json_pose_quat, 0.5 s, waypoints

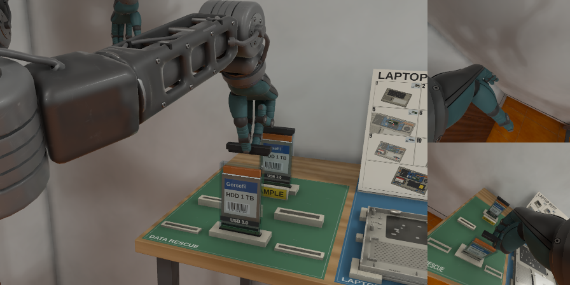R 576 -76 176, 5 4 -100, 51 86 6, 8, tips 15 35 124, 24 57 126, 7 58 125, -10 43 55. L 351 461 301, 11 -4 -99, 40 -91 8, 96, tips 15 12 123, 21 -106 124, 4 -106 125, -13 -107 122. Camera 438 -750 373, 11 95 -28, 99 -11 1
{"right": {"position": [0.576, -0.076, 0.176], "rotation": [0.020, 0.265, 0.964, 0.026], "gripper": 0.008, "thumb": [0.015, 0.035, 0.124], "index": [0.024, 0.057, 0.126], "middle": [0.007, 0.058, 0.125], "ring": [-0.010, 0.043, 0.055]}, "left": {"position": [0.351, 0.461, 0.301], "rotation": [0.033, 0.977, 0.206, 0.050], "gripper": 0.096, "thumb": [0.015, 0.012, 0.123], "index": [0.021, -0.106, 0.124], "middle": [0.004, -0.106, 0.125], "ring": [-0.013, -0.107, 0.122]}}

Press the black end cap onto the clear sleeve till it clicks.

{"right": {"position": [0.565, -0.074, 0.177], "rotation": [0.016, 0.252, 0.967, 0.029], "gripper": 0.000, "thumb": [0.018, 0.059, 0.114], "index": [0.021, 0.044, 0.121], "middle": [0.006, 0.046, 0.119]}, "left": {"position": [0.351, 0.462, 0.301], "rotation": [0.032, 0.977, 0.207, 0.050]}}
